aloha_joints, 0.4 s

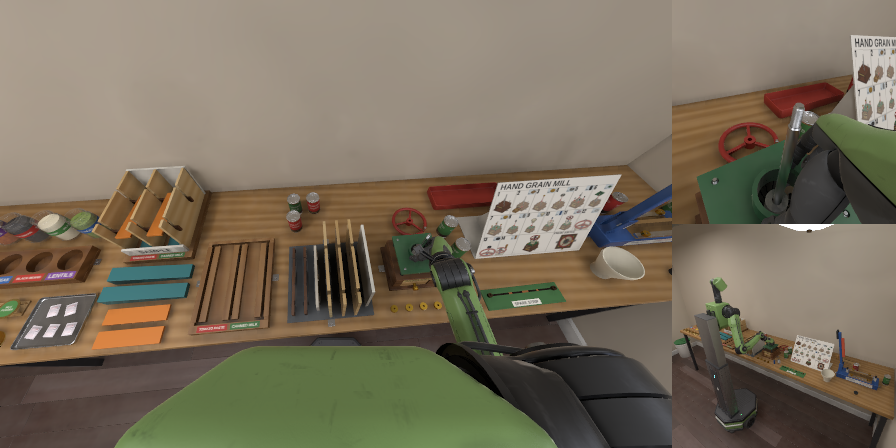R joints -17 22 118 -62 68, 430 -268 145, 30 28 -91, 69 -72 0, 34, tips 15 14 124, 15 80 125, 6 45 63, -10 42 56. Torso joints 922. Base. Head 0 58. Camera 120 -1 803, 53 0 -85, 0 -100 0
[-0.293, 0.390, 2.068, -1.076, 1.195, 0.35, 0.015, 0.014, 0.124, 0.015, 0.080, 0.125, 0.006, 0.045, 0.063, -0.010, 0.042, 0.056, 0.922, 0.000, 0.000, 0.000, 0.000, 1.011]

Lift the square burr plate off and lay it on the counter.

[-0.293, 0.396, 2.101, -1.109, 1.201, 0.19, 0.016, 0.037, 0.120, 0.017, 0.057, 0.121, 0.006, 0.045, 0.063, -0.010, 0.042, 0.056, 0.922, 0.000, 0.000, 0.000, 0.000, 1.011]
